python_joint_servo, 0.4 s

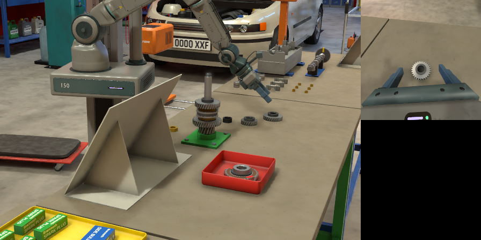R joints -89 54 7 96 15 -15 -18, 9 695 896, -5 70 -71, 100 6 -1, 94. Torso joints 592. Base. Camera 2010 658 1420, -94 -14 -30, -15 99 1
arm.servo_j([-1.551, 0.943, 0.129, 1.667, 0.255, -0.255, -0.320])
arm.gripper.move(0.094)
torso.move(0.592)
base.move(0.000, 0.000, 0.000)

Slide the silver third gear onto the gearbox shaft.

arm.servo_j([-1.561, 1.064, 0.124, 1.525, 0.247, -0.233, -0.326])
